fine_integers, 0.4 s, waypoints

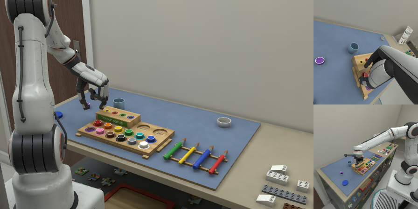R 569 180 99, -4 4 -100, 58 -82 -6, 24, tips 21 35 177, 21 98 178, 9 62 106, -14 57 94, -31 56 85. Base. Camera -509 -580 677, 84 37 -41, 41 -91 1
56901,17996,9854,-29436,-9361,449,2389,2127,3487,17682,2140,9781,17844,910,6231,10555,-1433,5685,9353,-3051,5562,8467,0,0,0

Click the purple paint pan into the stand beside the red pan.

68155,29300,7880,-29867,-9557,166,2398,2155,3466,17723,2112,9818,17841,842,6217,10497,-1442,5680,9343,-3009,5566,8487,2,-8,1
